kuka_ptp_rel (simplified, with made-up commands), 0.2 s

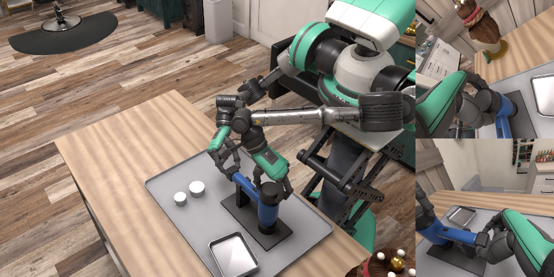R joints 37 33 -24 111 -127 67 -128, 542 -63 135, -1 69 -72, 100 1 -1, 19, tips 14 23 124, 15 69 125, 6 45 63, -10 43 56, -22 42 51. L joints 120 6 -119 63 106 -112 151, 543 109 185, 0 -1 -100, 26 -97 0, 52, tips 15 -13 124, 24 -79 126, 6 -81 125, -10 -43 56, -22 -42 51. Torso joints 252. Base. Camera 1016 555 957, -40 -63 -66, -81 58 -6

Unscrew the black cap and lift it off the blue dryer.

R: PTP_REL {A1 0.11, A2 -0.03, A3 -0.05, A4 -0.12, A5 0.22, A6 0.04, A7 -0.23}
R: GRIP(17.3)
R: SET_thumb({thumb_x 0.0, thumb_y -13.0, thumb_z 3.0})
R: SET_index({index_x -2.0, index_y 12.3, index_z 3.0})
L: PTP_REL {A1 1.20, A2 0.69, A3 0.77, A4 0.57, A5 0.12, A6 -0.61, A7 -0.08}
L: GRIP(37.0)
